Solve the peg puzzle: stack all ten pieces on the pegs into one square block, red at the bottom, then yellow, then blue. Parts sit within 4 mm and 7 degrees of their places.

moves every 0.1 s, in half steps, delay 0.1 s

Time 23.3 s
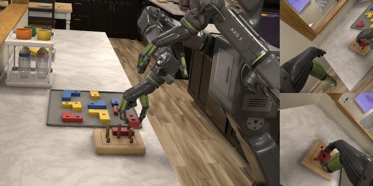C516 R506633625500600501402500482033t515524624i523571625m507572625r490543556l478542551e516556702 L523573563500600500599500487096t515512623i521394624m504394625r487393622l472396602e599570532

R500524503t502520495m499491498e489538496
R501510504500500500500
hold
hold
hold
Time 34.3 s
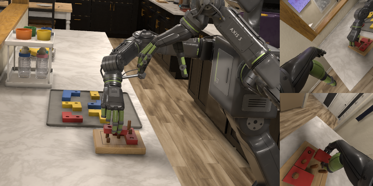C516 R491640621499600500516500401033t515524624i524571625m507571625r490542556l478542551e510581715 L523573563500600500599500487096t515512623i521394624m504394625r487393622l472396602e599571532

hold
R501504502500500497500
R501510502499500496500
R501512502499498496500
R498510501499498496500
R501510502
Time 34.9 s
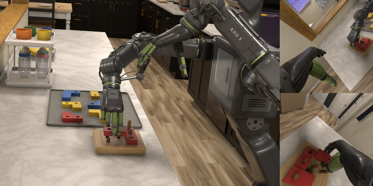C516 R491642621502600500516499401033t515524624i524571625m507571625r490542556l478542551e510583715 L523573563500600500599500487096t515512623i521394624m504394625r487393622l472396602e599571532

R501510502
R503510503
R503510503t501520495r500501500
R503512503
R501514502
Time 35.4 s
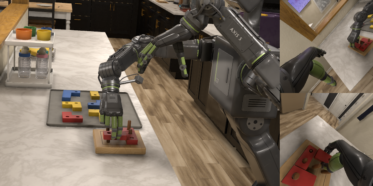C516 R491645621503600499516499401033t515523624i524571625m507571625r490543556l478542551e510585714 L523573563500600500599500487096t515512623i521394624m504394625r487393622l472396602e599571532

R501516502
R500514503
hold
R503500503
hold
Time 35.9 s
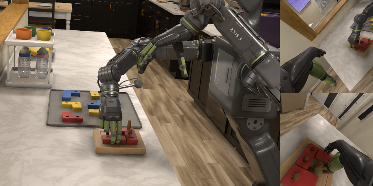C516 R491649620503600499516499401033t514523624i524571625m507571625r490543556l478542551e510588714 L523573563500600500599500487096t515512623i521394624m504394625r487393622l472396602e599571532

hold
Rt501515497i499492498m500493498
Rt500505499i500497499m500497499
Rt500499500i500501500m500501500
Rt500497500i500504500m500503500
Rt500496500i500505500m500505500
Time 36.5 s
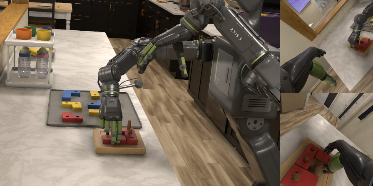C516 R491649620503600499516499401035t514522624i524571625m507572625r490543556l478542551e510588714 L523573563500600500599500487096t515512623i521394624m504394625r487393622l472396602e599571532

hold
Rm500501500r500499502l500499502
Rt501499500r500497504
R503496503r500497505l501498505
R503482503r500499506l501499504
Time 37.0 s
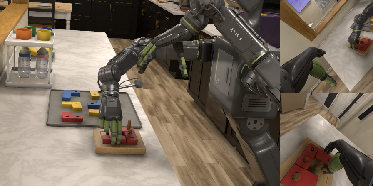C516 R491649621503600499516499401043t514518624i524576625m507576625r490541558l478541553e510588714 L523573563500600500599500487096t515512623i521394624m504394625r487393622l472396602e599571532

R501462502t500497500i500502500m500503500l500500503
R501436502r500501503l500500502e497462500
R499420508500504500500r500500502l500500502e500448506
R479430537500522500500r500500502
R455454568500542500500
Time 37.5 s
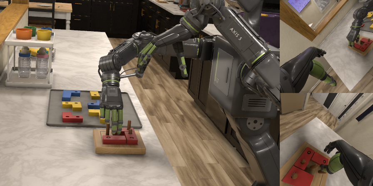C516 R490635622503600500514499401048t515515624i524578625m507578625r490540565l478540558e510578718 L523573563500600500599500487096t515512623i521394624m504394625r487393622l472396602e599570532

R435476593500558500500l501499501
R429494604502566499500e514460578
R426502607503568500500e518462569
R426500607501568502500e518464558
R427500605501568502500e519468550
